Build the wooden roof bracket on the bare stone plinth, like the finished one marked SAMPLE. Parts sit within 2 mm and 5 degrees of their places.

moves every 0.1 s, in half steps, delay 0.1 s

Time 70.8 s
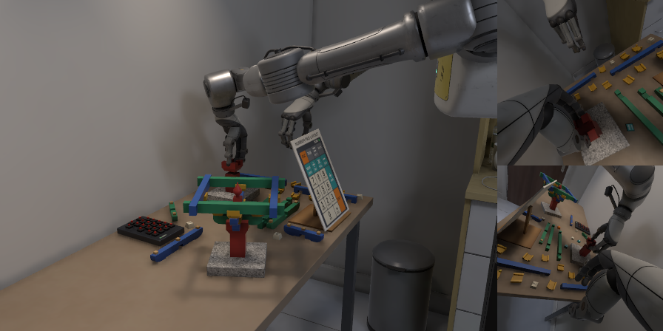C517 R538598620500600500420500440043t514521634i526580636m507581635r489543571e633519671 L489604584490595472460470413033t514475634i526426635m507425635r489453560e522532501

L502506496
L503506497
L503504497
hold
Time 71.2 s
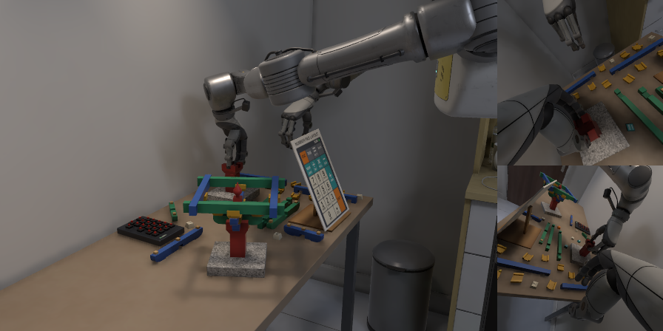C517 R538598620500600500420500440043t514521634i526580636m507581635r489543571e633519671 L489606584490595472460470413033t514475634i526426635m507425635r489453560e522533502

hold
L502498496
hold
Lt502488497i499504499m500504499
L503498497t501496500i500501500m500502500
Lt500501500i500499500m500499500e502492512
hold
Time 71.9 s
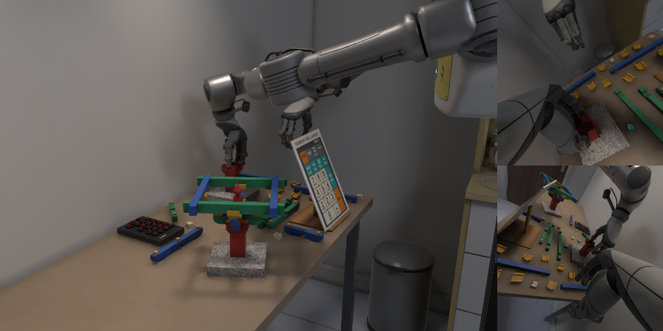C517 R538598620500600500420500440043t514521634i526580636m507581635r489543571e633519671 L489606584490595472460470413033t514475634i525426635m507425635r489453560e522533502

Lt500501500i500499500m500499500
Lt500501500i500499500m500499500
L502498496t500502500i500498500
hold
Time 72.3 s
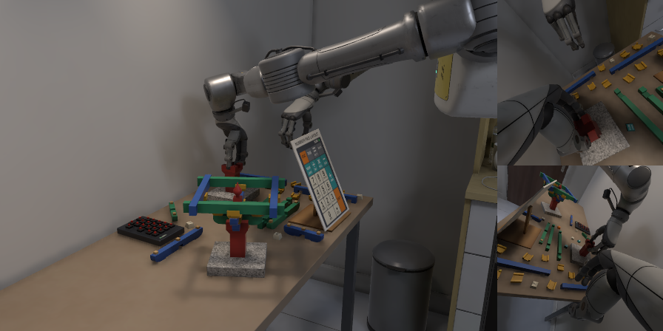C517 R538598620500600500420500440043t514521634i526580636m507581635r489543571e633519671 L489606584490595472460470413036t514476634i525425635m507424635r489453560e522532502

hold
Lt500501500
hold
Lt500501500
hold
R499498493503498500500
R486498473508490504500
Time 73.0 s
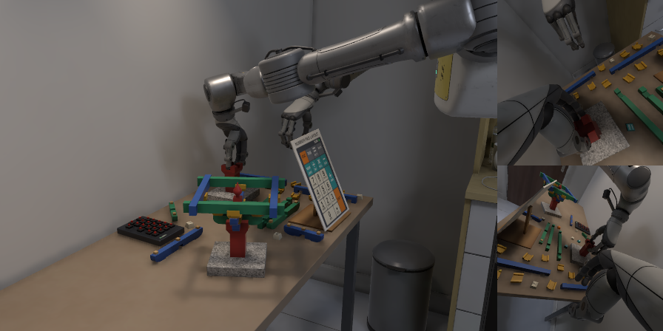C517 R538598620500600500420500440043t514521634i526580636m507581635r489543571e633519671 L489606584490595472460470413038t514477634i525423635m507423635r489453560e522532502

R470500452516478507500
R463500440519472510500
R465500438520470512500
R470500442519470513500
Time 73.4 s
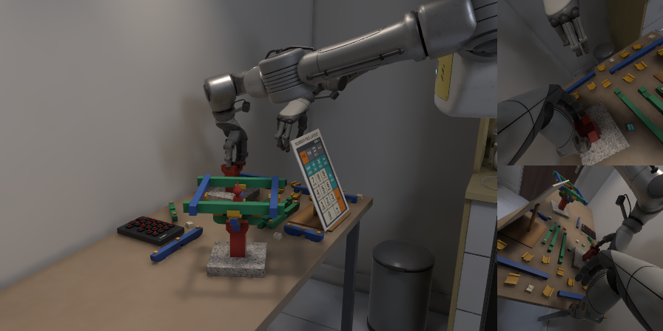C517 R532599610494599511431503428043t514521634i526580636m507581635r489543571e622528668 L489606584490595472460470413038t514478634i525423635m507423635r489453560e522532502

R470500445518470516500
R472502448518470516500
R471500449518470516500
R472502450517470517500
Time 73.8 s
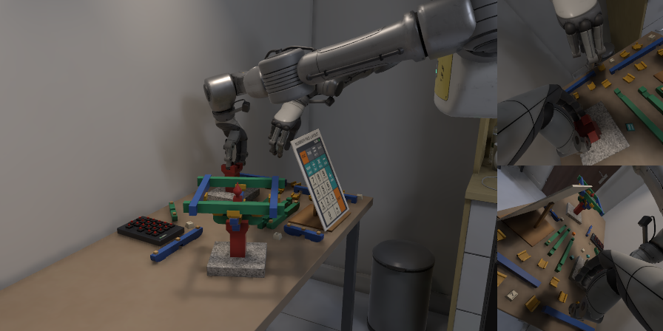C517 R525599601481596520446507416043t514521634i526580636m507581635r489543571e615533665 L489606584490595472460470413038t514478634i525423635m507423635r489453560e522532502

R474502449514468517500
R475502451512468518500
R473502452512470521500
R473500452511470522500
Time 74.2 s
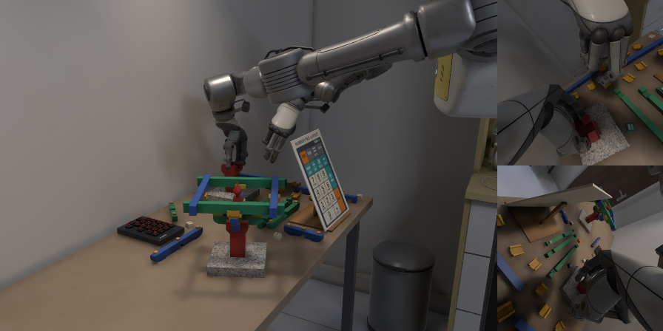C517 R518600591464590524466512407043t514521634i526580636m507581635r489543571e606538661 L489606584490595472460470413038t514478634i525423635m507423635r489453560e522532502

R472502450509470521500
R466502453509470521500
R460504455508470522500
R451504466506470523500
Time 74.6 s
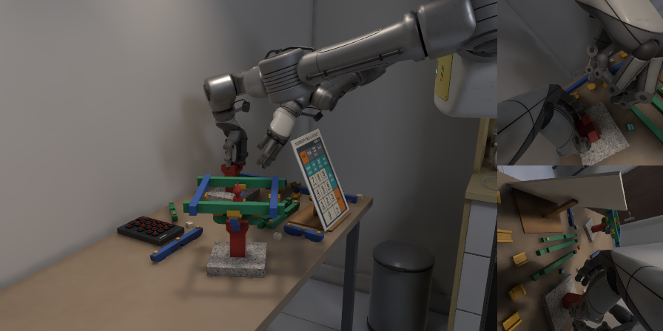C517 R509600579443580520488516402043t514521634i526580636m507581635r489543571e597543655 L489606584490595472460470413038t514478634i525423635m507423635r489453560e522532502

R444506476505472522500
R441504489504480515500
R450502500501492507500
R472500500
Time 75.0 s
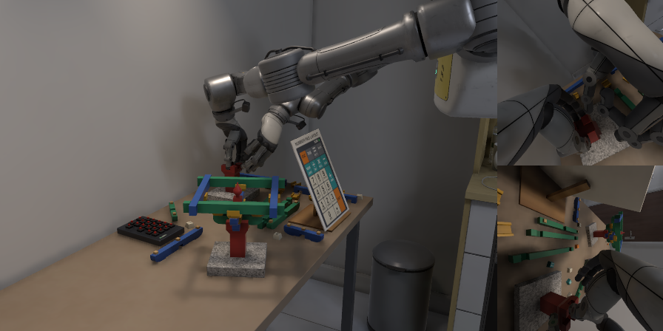C517 R496601575430571512502519402043t514521634i526580636m507581635r489543571e590541652 L489606584490595472460470413038t514478634i525423635m507423635r489453560e522532502

R492498499500500500500
hold
hold
hold
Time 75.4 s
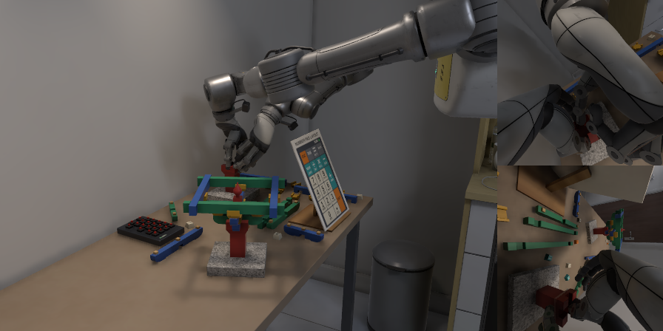C517 R494602575430571511503518402043t514521634i526580636m507581635r489543571e589541652 L489606584490595472460470413038t514478634i525423635m507423635r489453560e522532502

hold
R502504496
R502510496
R502510496
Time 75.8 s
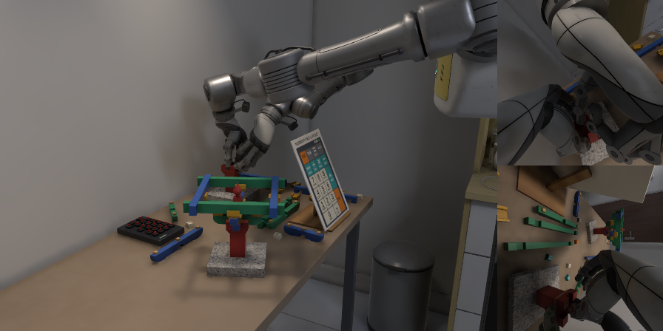C517 R494602575430571511503518402043t514521634i526580636m507581635r489543571e589541652 L489606584490595472460470413038t514478634i525423635m507423635r489453560e522532502

R500506497
R502504496
hold
R503502497
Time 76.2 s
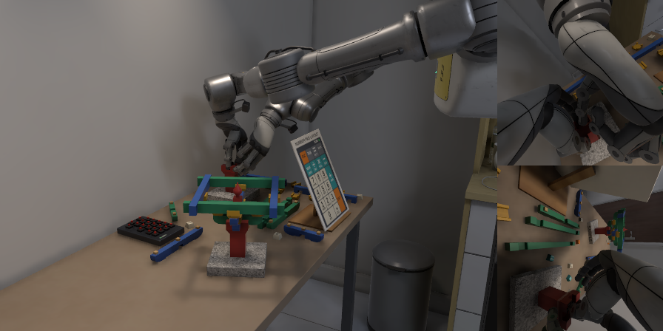C517 R494604575430571511503518402044t514521634i526580636m507581635r489543571e589543651 L489606584490595472460470413038t514478634i525423635m507423635r489453560e522532502

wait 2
R500500497
Rt500502500
R500504497
R502506499
R502506499
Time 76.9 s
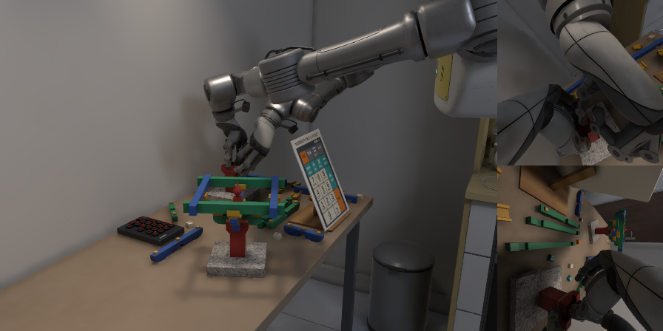C517 R494604575430570512502519402045t514520634i526580636m507581635r489543571e589543651 L489606584490595472460470413038t514477634i525423635m507423635r489453560e522532502

Rt501503500
Lt500502500
hold
Rt501504500 Lt499504500i500498500m500498500
Lt499508500i500494500m500494500r500501504
Lt498512499i500491500m500491500r500503507
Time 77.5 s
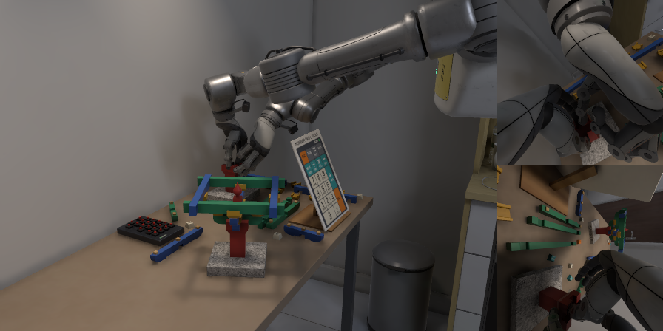C517 R494604575430570512502519402045t514520634i526580636m507581635r489543571e589543651 L489606584490595472460470413041t514478634i525421635m507421635r489454561e522532502

Lt498516499i500489500m500489500r500503507
Lt497516499i500490500m500490500r500501506
Rt501505499 Lt499507500i500494500r500500504
Lt500499501r500500503
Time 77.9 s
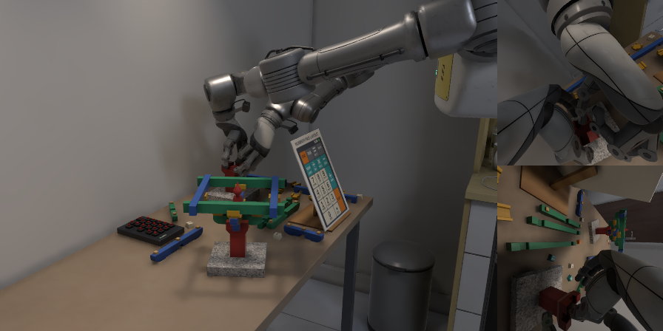C517 R494604575430570512502519402045t513520634i526580636m507581635r489543571e589543651 L489606584490595472460470413069t511495633i526410635m507410635r489456569e522532502

Lt501495501
Rt501505500
R502504496t501506500
hold
hold
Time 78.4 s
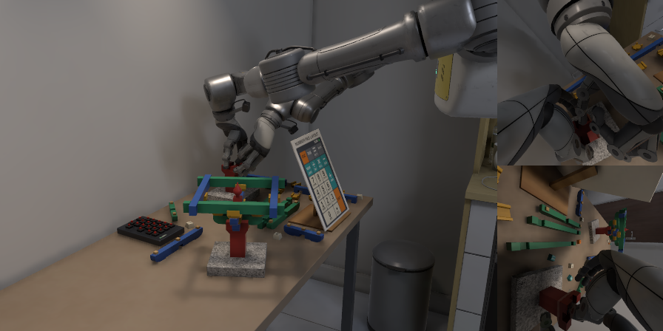C517 R494604575430570512502519402044t514520634i526580636m507581635r489543571e589543651 L489606584490595472460470413066t512491634i526408635m507408635r489457571e522532502

R502496496 L500494497
R503486497 L500488497
R512478495 L503476497
R523474494t500501500 L505464496
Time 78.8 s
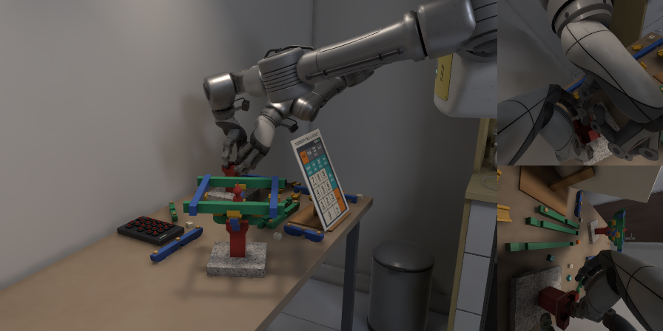C517 R495602575430571511503519402039t514525634i526580636m507581635r489543571e589542652 L489604584490595472460470413066t512491634i526408635m507408635r489457571e521531501

R535476492t499497500 L505454496
R542482491t499496500 L505452496
R545486491 L502458496
R543490493 L500466497
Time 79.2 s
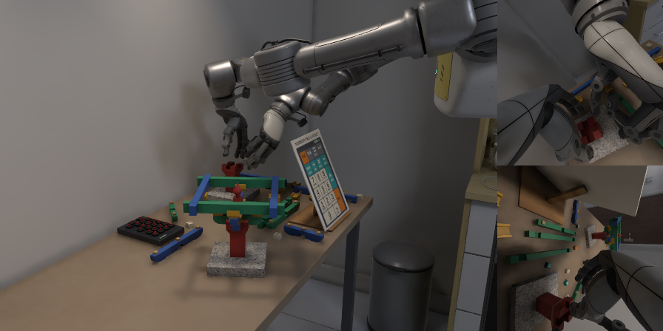C517 R503598574430571511502518402042t514522634i526580636m507581635r489543571e594542655 L489595584489595472460470413066t512491634i526408635m507408635r489457571e519527499

R526494494t500499500 L503480497
hold
hold
hold
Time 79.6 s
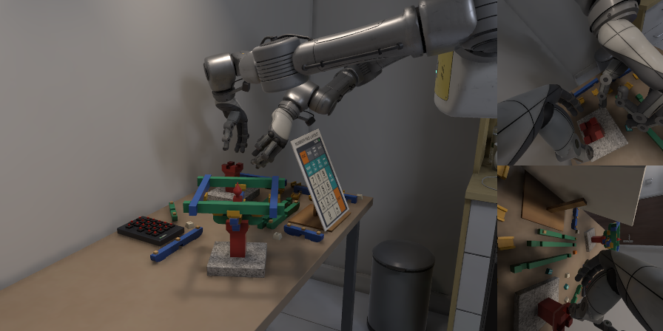C517 R506598573430571511503518402043t514521634i526580636m507581635r489543571e596542655 L489592584490595472460470413066t512491634i526408635m507408635r489457571e519526498

Rt500501500i500497500m500498500 L499472486502494499500i500499500
Rt501504500i500494500m500495500 L494444471504488499500
Ri500494500m500495500 L488432445507482499500
Rt501504500m500495500 L482434424509476498500e468476405
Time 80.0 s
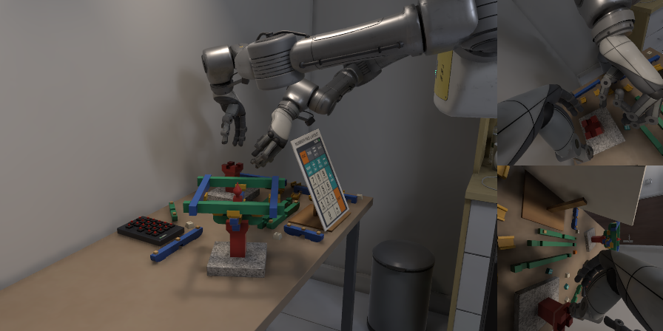C517 R506598574430571511503518402036t514524634i526575636m507576635r489543571e596542655 L488583578492596474467473409067t512491634i526408635m507408635r489457571e514523488

Rt501503500 L477438413510472497500
R500496497500502500500t500502500i500497500 L477442410510470497500
R486480493498510494500t500507499i499495499m500497499r500501498 L478446407510470497500
R470466489495520488500t500501500i500500499m501500500r500501500 L478448407510470497500
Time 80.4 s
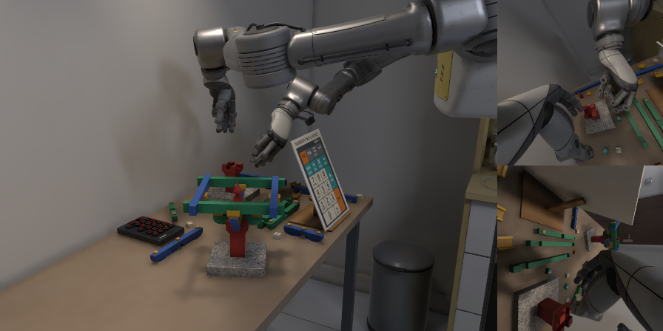C517 R506597573431571512501518402030t515527634i526573636m507574635r489543571e596542655 L483572562497598480485480403067t512491634i526408635m507408635r489457571e510520470

R453474481493526485500i500502500m500501500r500500501 L476448405510468500500
R447488479493530485500 L476448405510468500500
R447498479492532484500 L478448407511468501500
R448500481490532485500 L479448409511470501500e520480405
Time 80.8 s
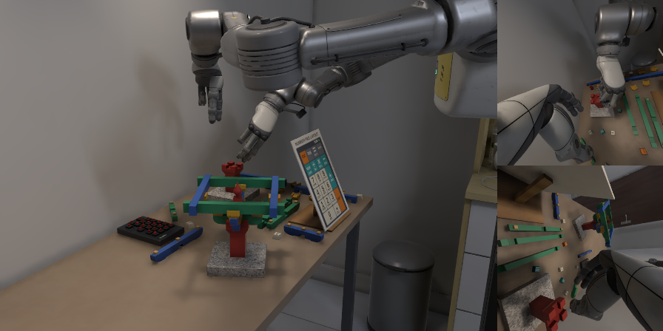C517 R496593570443579521483513402030t515528634i526574635m507574635r489543572e587543650 L478561542501599488508488401067t512491634i526408635m507408635r489457571e511517446

R452504483490532485500 L479448409510470502500e524476410
R453504484489532486500 L479450409510472502500
R454506486487530487500 L480458410507474502500
R456508487485530489500 L480468416507476502500
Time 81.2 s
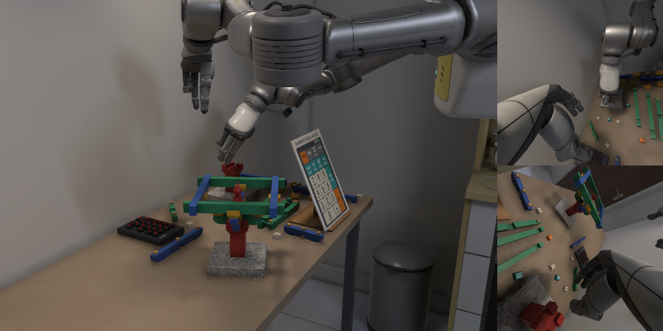C517 R485595567459587526462509408030t515528634i526574636m507574635r489543572e577546640 L473550523501600497530497405067t512491634i526408635m507408635r489457571e517513425

R454508489485532489500 L485494437504484502500
R455508490485532491500 L492516460503492500500
R455508490484532493500 L497514484500496500500
R455508490484530493500
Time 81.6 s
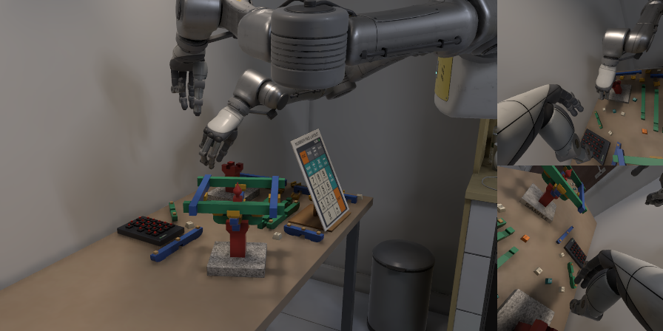C517 R474598564474594523439502421030t515528634i526574636m507574635r489543572e570551628 L470551510500600500540500408067t512491634i526408635m507408635r489457571e523513412

R457506492485530494500
R458508490483532496500 L503498500
R457508489482532497500
R455510490482530497500 L503498500
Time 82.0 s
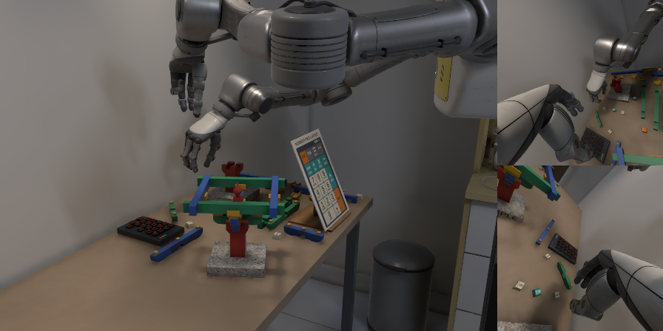C517 R466600561483597516424498435030t515528634i526574636m507574635r489543572e566554621 L470551511500600499540500408067t512491634i526408635m507408635r489457571e523512412

R454514491483530498500
R455518490482532500500
R458524490481532502500
R460530492483530504500
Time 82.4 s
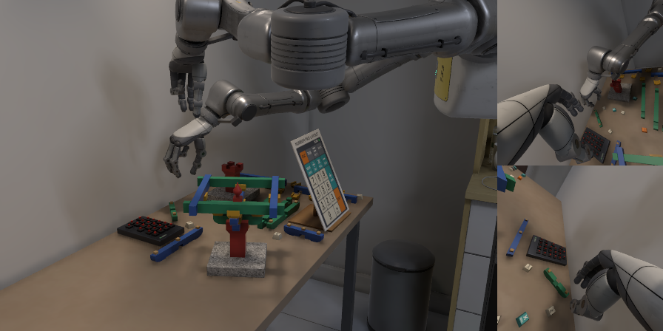C517 R454604558488599504410491458030t515528634i526574636m507574635r489543572e562558607 L470551510500600499540499408067t512491634i526408635m507408635r489457571e523512412

R464544494484528503500m500499500
R469554494485524504500
R481556495493514504500
R492548499
